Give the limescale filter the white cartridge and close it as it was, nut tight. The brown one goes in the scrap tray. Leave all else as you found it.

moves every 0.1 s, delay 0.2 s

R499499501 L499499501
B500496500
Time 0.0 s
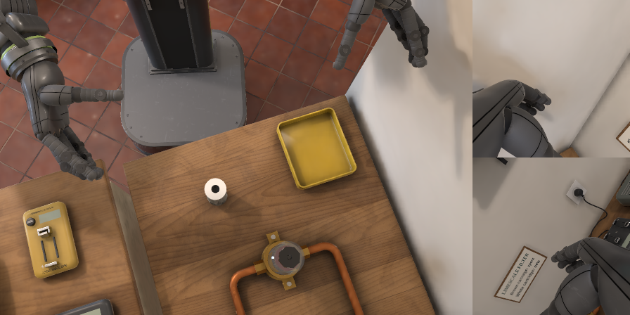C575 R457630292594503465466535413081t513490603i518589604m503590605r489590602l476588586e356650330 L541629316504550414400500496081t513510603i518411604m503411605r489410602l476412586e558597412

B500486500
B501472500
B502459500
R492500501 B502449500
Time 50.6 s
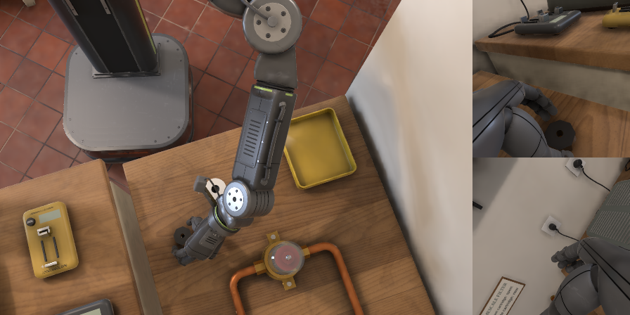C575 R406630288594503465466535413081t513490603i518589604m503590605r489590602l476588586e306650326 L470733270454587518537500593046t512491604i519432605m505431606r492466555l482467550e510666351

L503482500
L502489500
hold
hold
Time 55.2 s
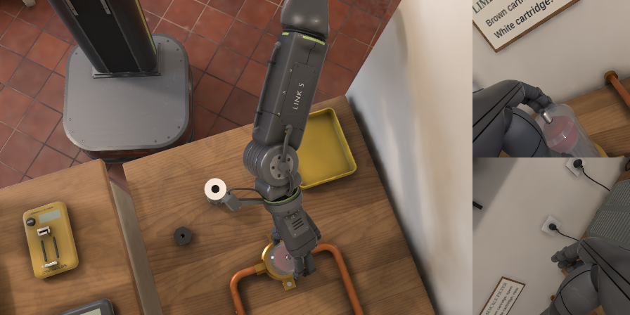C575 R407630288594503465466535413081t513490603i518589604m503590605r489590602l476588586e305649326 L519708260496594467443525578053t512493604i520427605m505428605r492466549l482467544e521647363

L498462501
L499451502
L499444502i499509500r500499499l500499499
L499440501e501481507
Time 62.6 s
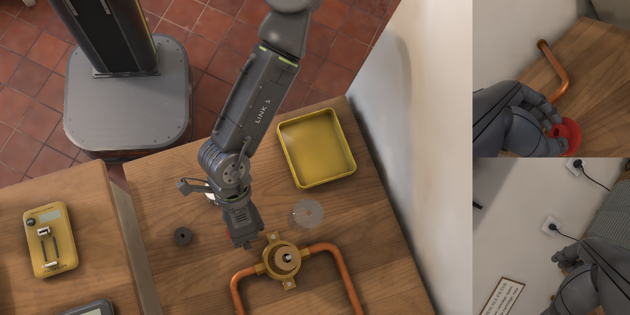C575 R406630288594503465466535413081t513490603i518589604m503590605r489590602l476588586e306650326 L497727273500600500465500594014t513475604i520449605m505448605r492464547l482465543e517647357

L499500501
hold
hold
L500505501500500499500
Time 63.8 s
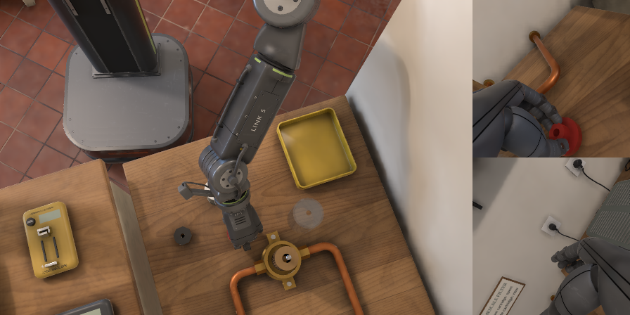C575 R406630288594503465466535413081t513490603i518589604m503590605r489590602l476588586e306650326 L497734273502600501465499594017t513477604i520448605m505447606r492464547l482465543e515651354

Lm500498500
Li500497500m500496500r500500502l500500502
Lr500501503l500501503
L499493501t500504500i500494500m500494499r500502504l500502505
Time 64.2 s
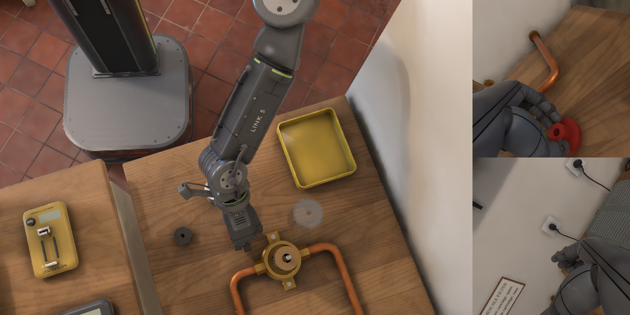C575 R406630288594503465466535413081t513490603i518589604m503590605r489590602l476588586e306650326 L497734273502600501465500594022t513479604i520444605m505444606r492464547l482465543e515651354

L499483501t500510500i500489500m500490499r500501505e502490502
L500467500t500512500i500488500m500489500r500500503l500500502e504484508
L503450499498499501500r500499503l501500501e508481513
L507438497496497501500t500504500r500500502l501500501e510478518
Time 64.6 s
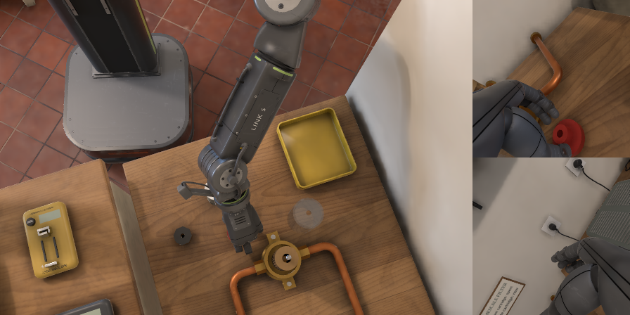C575 R406630288594503465466535413081t513490603i518589604m503590605r489590602l476588586e306650326 L497731273502600501465500594037t513485604i520435605m505435605r492466553l482467548e516650354

L512432495494495502500l500500501e510480519
L519432491491494503500l500500501e509482519
L526435487488492504500l500500501
L534446482485490504500
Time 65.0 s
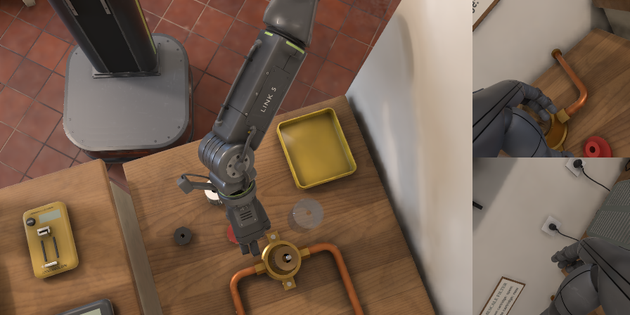C575 R406630288594503465466535413081t513490603i518589604m503590605r489590602l476588586e305650326 L500712271501600496462504592049t513492604i520430605m505430605r492466555l482467549e519644360

L541460479483488505500
L541486479483488505500
L535517482484489504500
L524539488488492503500
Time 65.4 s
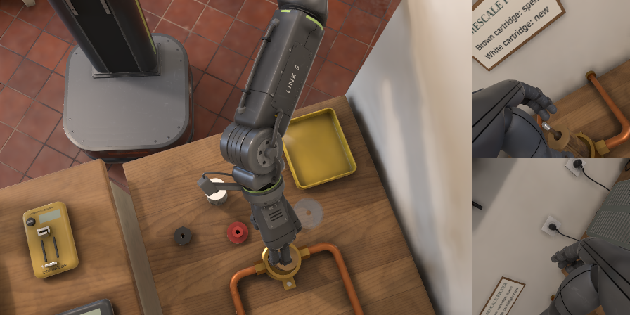C575 R406630288594503465466535413081t513490603i518589604m503590605r489590602l476588586e305650326 L511695264497598479451516586049t513492604i520430605m505430605r492466555l482467550e521641365

L512548494
L504544499
L500534502e496511491
L498522502t500495500i500506500m500505500e496506492
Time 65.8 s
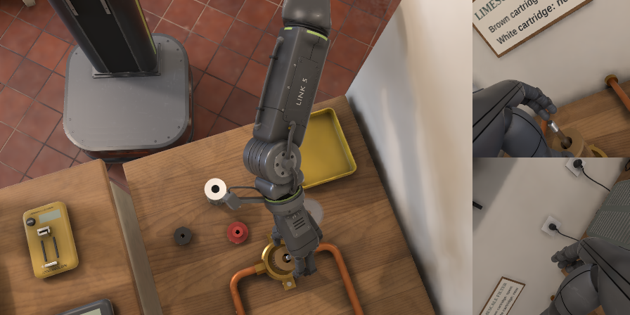C575 R407630288594503465466535413081t513490603i518589604m503590605r489590602l476588586e306650326 L519706260496594468443524579049t513491604i520430605m505430605r492466555l482467550e521646364

L498512501
L499507501t500495500m500505500
Lt500496500m500505500
Lt500501500i500499500m500505500
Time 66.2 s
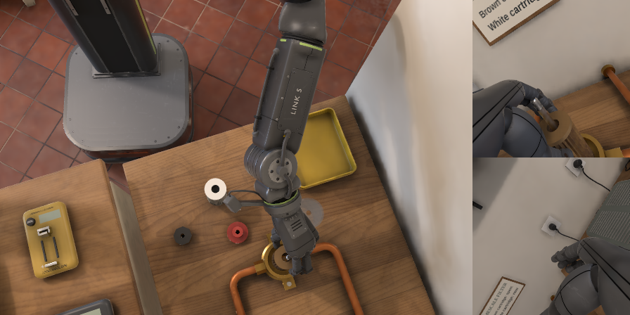C575 R406630288594503465466535413081t513490603i518589604m503590605r489590602l476588586e306650326 L519714260496594467443525578041t513488604i520434605m505434605r492466555l482467550e520649362

Lt500498500i500502500m500501500
Lt500491499i500505500m500503499r500500499l500500499
Lt501486498i500507499m500505498r500500497l501500498
L499497501t500489499i500505500m500504499
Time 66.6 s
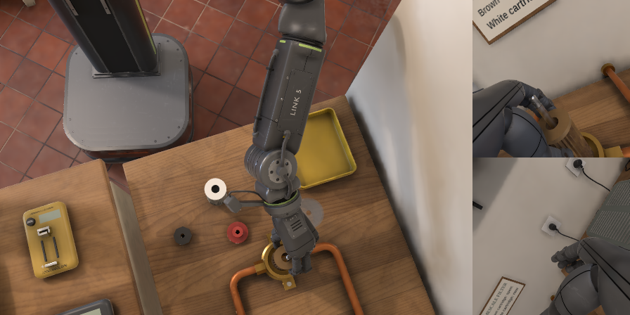C575 R406630288594503465466535413081t513490603i518589604m503590605r489590602l476588586e306650326 L519714260496594467443525579040t513488604i520434605m505436606r492466555l482467550e520649362

L499489501t500489498i499506499m500506498l501500498
L499478501t501488498r500500498l500500498
L499465501r500500498l500500498
L499454501t501487498m500505499r500500498l500500498
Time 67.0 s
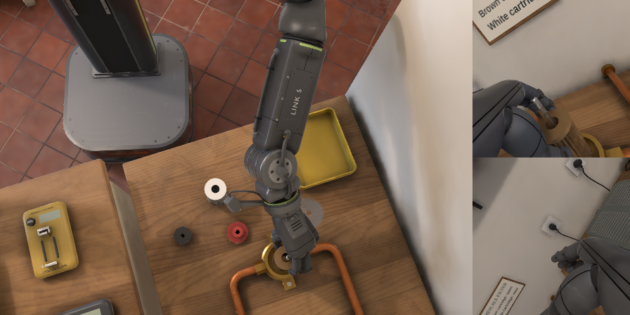C575 R406630288594503465466535413081t513490603i518589604m503590605r489590602l476588586e306650326 L519713260496594467443525579037t512486604i520435605m505437605r492466552l483467547e520649362

L498447501t501486498i499507499m500506499r500500498
L498444501t501484497r500500498l500499498e503483509
L499442501i499508499m500507498r500499498e502483508
L499443504500499500500e501482506
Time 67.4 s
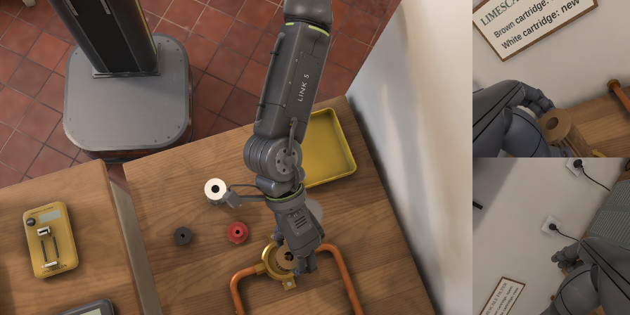C575 R406630288594503465466535413081t513490603i518589604m503590605r489590602l476588586e306650326 L519699260496594467443525578037t513486604i520436605m505437605r492466550l482467545e521645365

L504455517500496500500l500499499
L509470533500493500500
L514491548500491500500r499499499
L518508557500490500500
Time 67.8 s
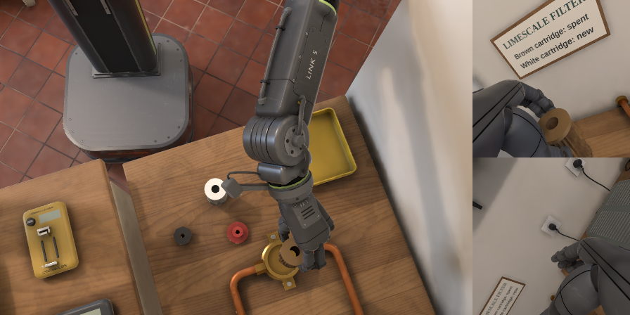C575 R406630288594503465466535413081t513490603i518589604m503590605r489590602l476588586e305650326 L520682262497594467441525577037t513486604i520436605m505437605r492465548l482465543e523640369

L519520560500490500500
L519526561500490500500
L518529561501490500500
L518531560501490500500
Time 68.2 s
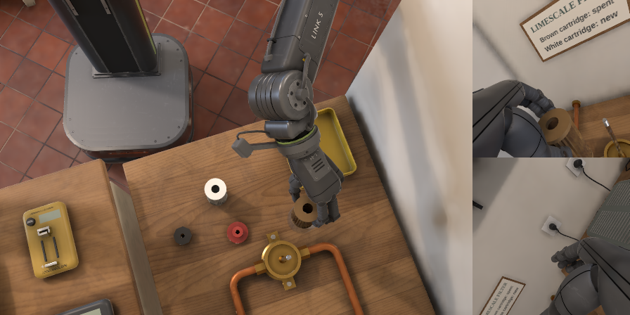C575 R407630288594503465466535413081t513490603i518589604m503590605r489590602l476588586e306650326 L526684280500594466433526570037t513486604i520436605m505437605r491464547l482465543e527645384

L518534560501490500500
L518536558500490500500e494521550
L517539556500490500500e492518548
L515541550500490500500e491516540
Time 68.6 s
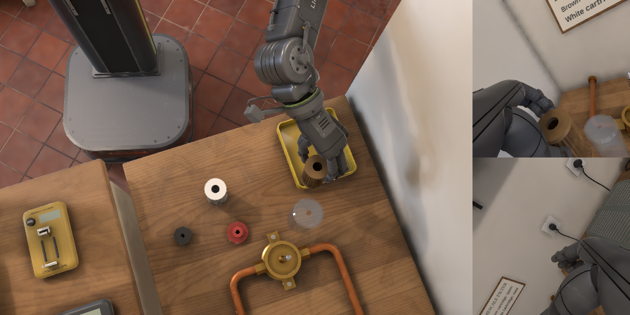C575 R406630288594503465466535413081t513490603i518589604m503590605r489590602l476588586e305650326 L532694300504594467426525562037t513486604i520436605m505437605r491464547l482465543e528652402

L511539539501492501500e493510528
L507533527e495506516
L503521515501497500500e498503507
Le499502502
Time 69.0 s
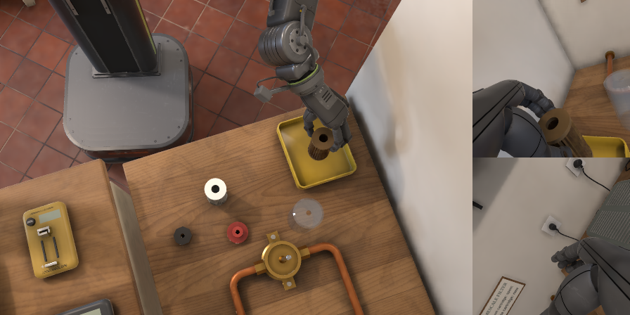C575 R406630288594503465466535413081t513490603i518589604m503590605r489590602l476588586e305650326 L537708315507594467420525554037t513486604i520436605m505437605r491464547l482465543e525658416

L499503503
hold
hold
hold
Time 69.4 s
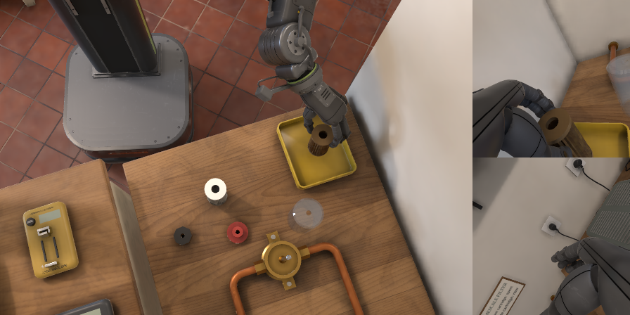C575 R406630288594503465466535413081t513490603i518589604m503590605r489590602l476588586e305650326 L538712317508594468419525553037t513486604i520436605m505437605r491464547l482465543e524659418

L500508501500500501500
L501518501501500502500e504491491
L501523501501500503500e505487487
L501522501501500503500e505486486
L500516501501500503500
